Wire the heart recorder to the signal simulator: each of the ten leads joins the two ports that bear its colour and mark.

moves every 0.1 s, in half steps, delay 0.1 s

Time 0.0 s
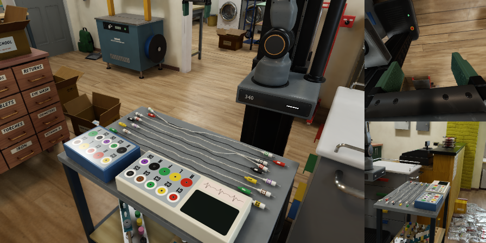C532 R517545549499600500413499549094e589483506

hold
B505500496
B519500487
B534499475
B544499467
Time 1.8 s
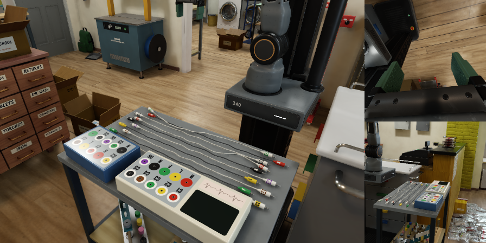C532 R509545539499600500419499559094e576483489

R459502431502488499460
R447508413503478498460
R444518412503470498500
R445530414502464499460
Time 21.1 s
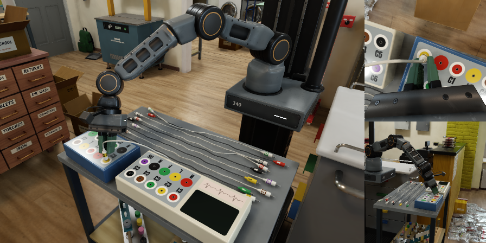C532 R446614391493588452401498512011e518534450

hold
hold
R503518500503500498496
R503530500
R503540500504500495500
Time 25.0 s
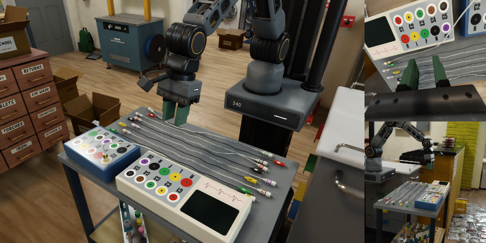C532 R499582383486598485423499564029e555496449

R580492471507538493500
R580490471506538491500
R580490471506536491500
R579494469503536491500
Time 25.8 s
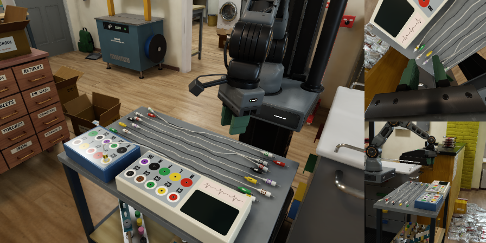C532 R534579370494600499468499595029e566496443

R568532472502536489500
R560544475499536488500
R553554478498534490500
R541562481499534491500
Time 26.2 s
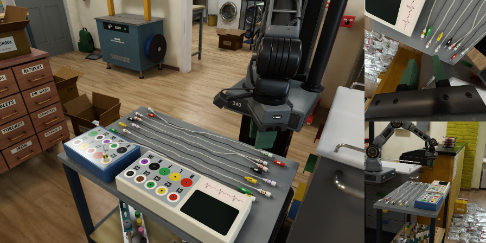C532 R549586364502600501495499600029e569499437

R530570484499536488500
R518576487498536490500
R509578491496536491500
R503582493496536491500
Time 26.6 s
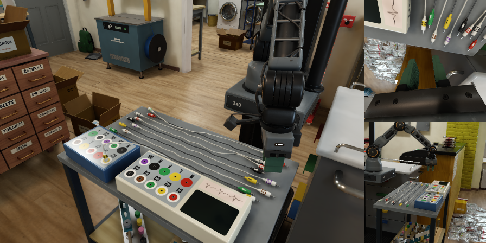C532 R556601361510599498521500598029e569505430

R498586494496534491500
R497584495495526493500
R499574498498518497500
R500544500
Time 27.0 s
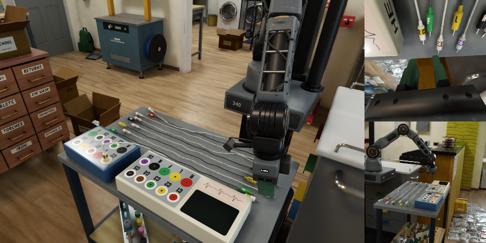C532 R556617359515599493543500590029e566513423

R500514500
R500500500
hold
R500500500500500500484
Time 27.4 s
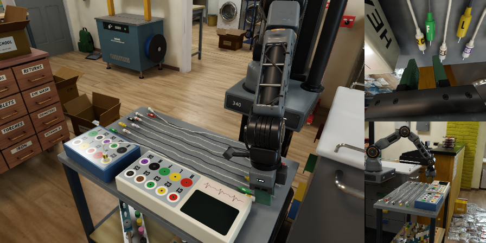C532 R556625359515598492548500588029e565516421

R500504500
R500508500
R500512500
R500512500500498500500
R500510500
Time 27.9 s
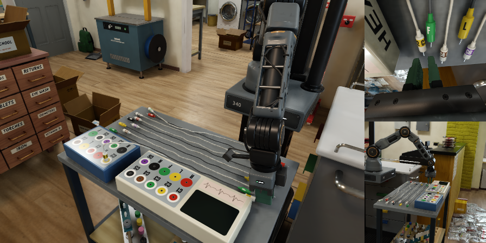C532 R556627359515598492548500588013e565517421

R500508500
R500506500
R500506500
R500506500
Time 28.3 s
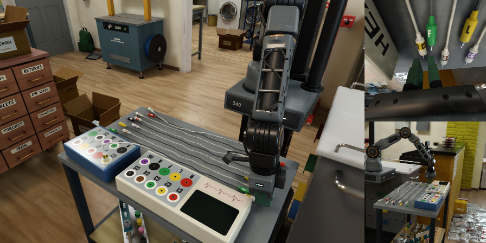C532 R556629359515599492547500588013e565518420

R500508500
R500508500
R500508500
R500506500
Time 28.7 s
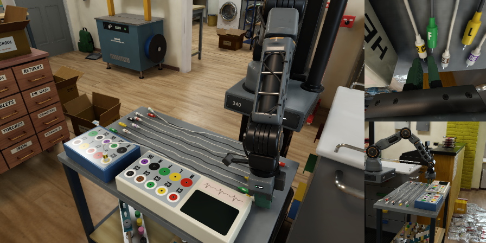C532 R556630359515599492547500588013e564519419

R500506500
R500508500
R500510500
R500500500
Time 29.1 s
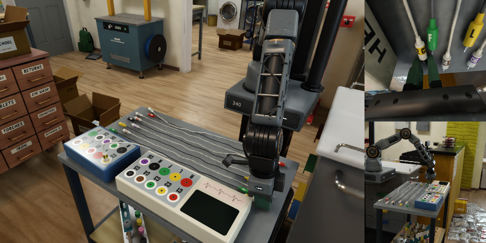C532 R556631359515599492547500588013e564520419

hold
hold
hold
hold
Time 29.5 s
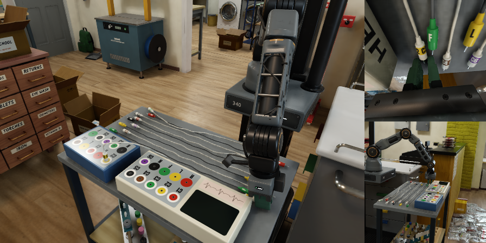C532 R556631359515599492547500588013e564520419

hold
R500498500
R500496500
hold
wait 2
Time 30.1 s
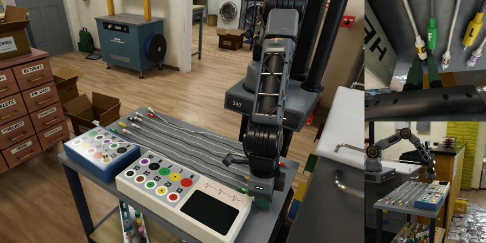C532 R556631359515599492547500588013e564519419

R500500500500500500487
hold
hold
hold
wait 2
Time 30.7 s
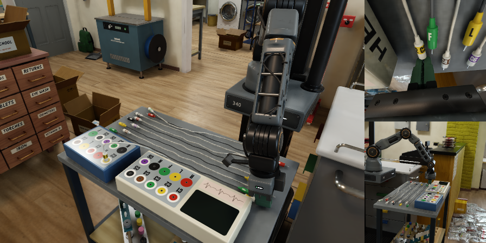C532 R556631359515599492547500588002e564519419

R496496508
R492492523
R488492535499506498500
R484496543500516500500
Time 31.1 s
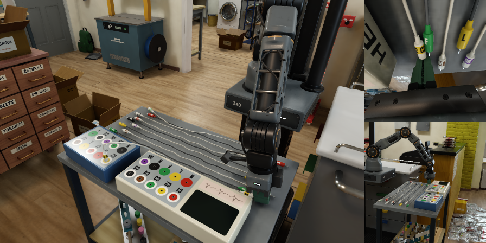C532 R555630362515598492548500588001e564518420

R481502543500520500500
R486506532500518500500
R491506519500512500500
hold
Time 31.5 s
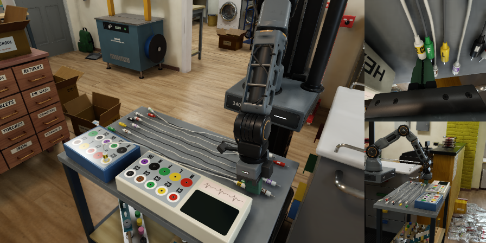C532 R551630370514598489559500581001e562514424

R500500503
hold
hold
hold
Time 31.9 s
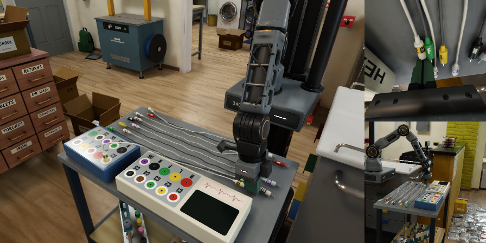C532 R551630371514598489560500580001e562514424

R500500500500500500520
hold
hold
hold
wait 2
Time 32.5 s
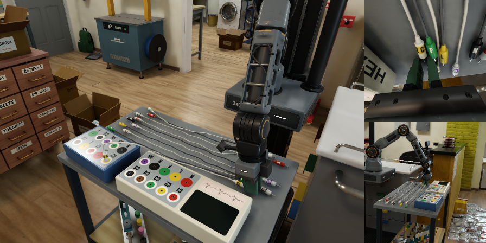C532 R551630370514598489560500580017e562513424

hold
R500492500
R500478500
R498472501493500490500
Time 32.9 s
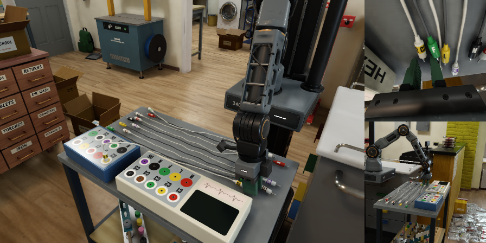C532 R551630371514598489560500580021e562513425

R495474503485500479500
R489480505482500474500
R489484505479500473500
R491488504478500472500
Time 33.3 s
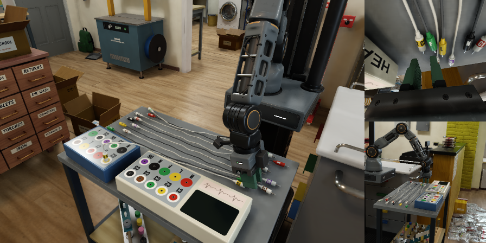C532 R550624371526595481560500580021e558510429

R491492504478500472500
R489494505479500470500
R489494505479500470500
R489496505478500472500
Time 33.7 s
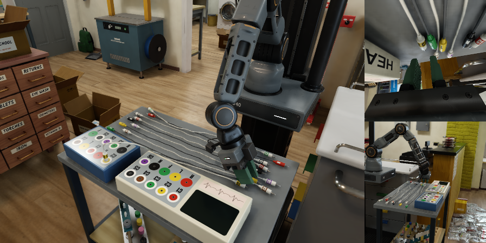C532 R548622372545583467560500580021e551512431

R489498505478500472500
R490500507478500472500
R489500508479500473500
R489506508479500473500
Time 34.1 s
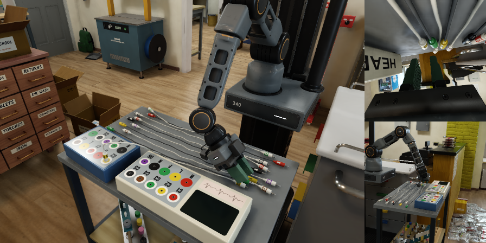C532 R545622374561565454560500580021e543517432

R489512505482500474500
R492510503489500484500
R498502501495500493500
R501500502
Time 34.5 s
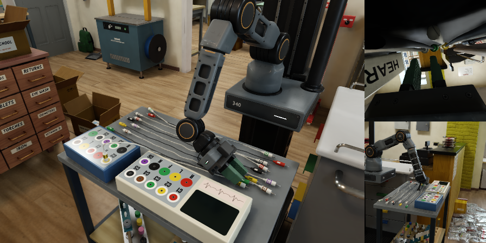C532 R543623375571547447560500580021e536525432

hold
hold
hold
hold
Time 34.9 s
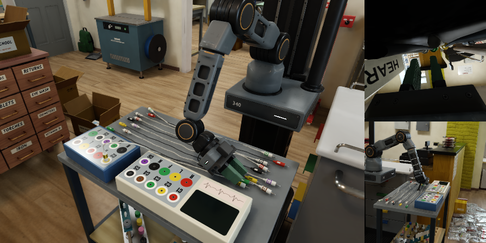C532 R543623375571547447560500580021e535526432

hold
hold
hold
R501502504
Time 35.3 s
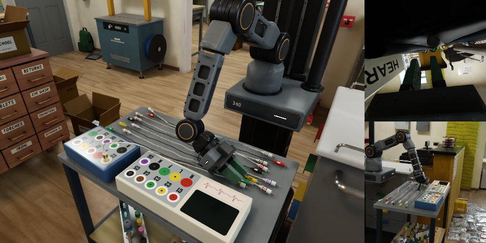C532 R543623375571547447560500580021e535526432

R503506508
R502516506
R501522502
R500522500
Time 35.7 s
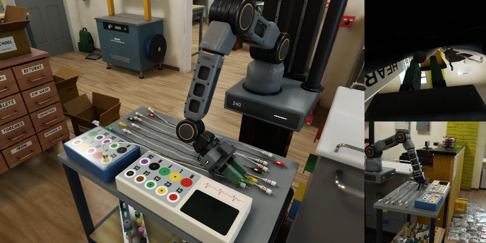C532 R544625376571546447560500580021e535527432

R502524499
hold
hold
hold
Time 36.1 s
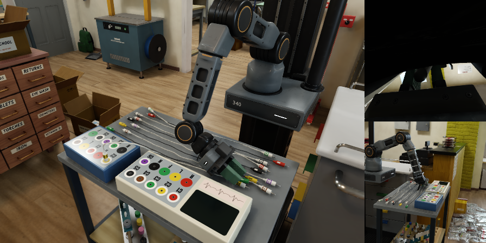C532 R543625376572545447560500580021e534528431

hold
hold
R508508497
R508500497
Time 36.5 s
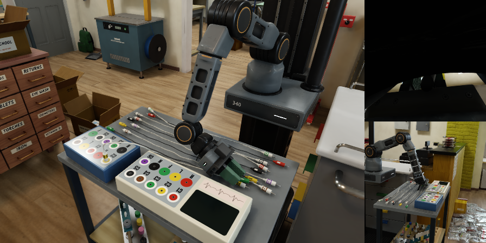C532 R542626376572546447560499580021e534528431

R508498497
hold
hold
R500500500
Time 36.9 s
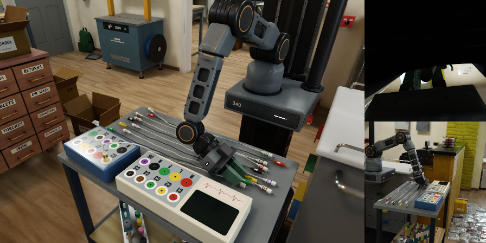C532 R544626376571547447560500580021e535527431

hold
R497500495
R493500490
R492500489
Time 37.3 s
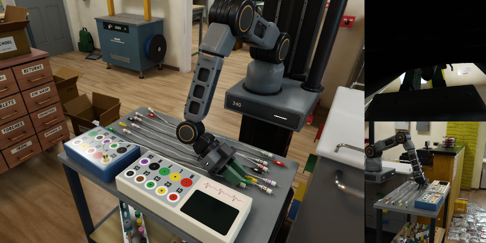C532 R544626376571547447560500580021e535527431

R492502489
hold
hold
hold
